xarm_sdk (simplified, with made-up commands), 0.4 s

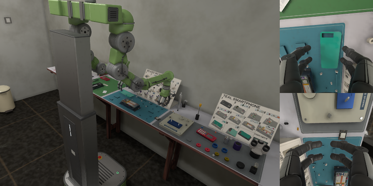R 484 -297 98, 0 1 -100, -100 0 0, 18, tips 19 -17 131, 18 17 131, -18 17 130, -18 -17 131. L 529 193 67, -1 1 -100, 99 -10 -1, 83, tips 19 50 147, 18 -49 147, -18 -49 146, -18 49 147. Base. Camera -614 -896 807, 71 55 -45, 64 -77 7
right.set_servo_cartesian([484.4, -296.6, 98.3, 179.8, 0.8, -90.0])
right.set_gripper_position(123)
right.move_thumb(18.7, -17.0, 130.9)
right.move_index(18.4, 17.3, 130.6)
right.move_middle(-18.4, 17.3, 130.5)
right.move_ring(-18.4, -17.4, 130.5)
left.set_servo_cartesian([529.2, 192.6, 66.8, -179.4, -0.4, 84.1])
left.set_gripper_position(561)
left.move_thumb(18.7, 49.9, 146.8)
left.move_index(18.4, -49.4, 146.8)
left.move_middle(-18.4, -49.0, 146.4)
left.move_ring(-18.4, 49.1, 146.5)
base.move(0.0, 0.0, 0.0)

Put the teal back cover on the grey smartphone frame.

right.set_servo_cartesian([484.8, -300.8, 99.8, 179.9, 0.5, -90.0])
right.move_thumb(18.7, -16.9, 130.9)
right.move_index(18.4, 17.4, 130.6)
right.move_middle(-18.4, 17.4, 130.4)
right.move_ring(-18.4, -17.9, 131.1)
left.set_servo_cartesian([541.3, 172.1, 47.6, -179.8, -0.3, 85.1])
left.set_gripper_position(564)
left.move_thumb(18.7, 49.7, 146.8)
left.move_index(18.4, -50.0, 146.8)
left.move_middle(-18.4, -49.1, 146.4)
left.move_ring(-18.4, 49.4, 146.5)
